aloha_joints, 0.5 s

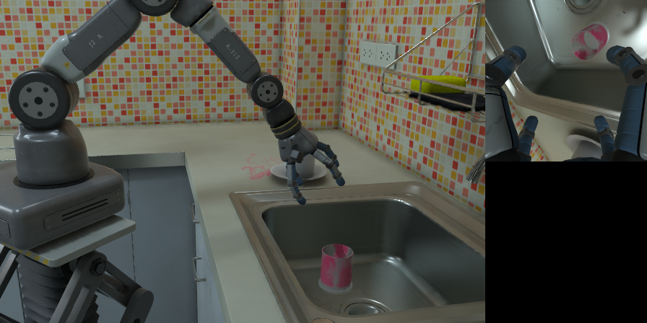R joints 47 41 98 0 10 -122, 380 -388 958, 36 -38 -85, 32 91 -28, 108, tips 0 -61 124, 61 0 123, 0 61 124, -61 0 123. Torso joints 278. Camera -500 -793 1287, 79 54 -29, 56 -83 1
[0.824, 0.712, 1.705, 0.005, 0.174, -2.130, 0.85, 0.000, -0.061, 0.124, 0.061, 0.000, 0.123, 0.000, 0.061, 0.124, -0.061, 0.000, 0.123, 0.278]

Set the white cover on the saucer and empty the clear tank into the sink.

[0.822, 0.621, 1.773, -0.005, 0.171, -2.119, 0.86, 0.000, -0.061, 0.124, 0.061, 0.000, 0.123, 0.000, 0.061, 0.123, -0.060, 0.000, 0.123, 0.278]
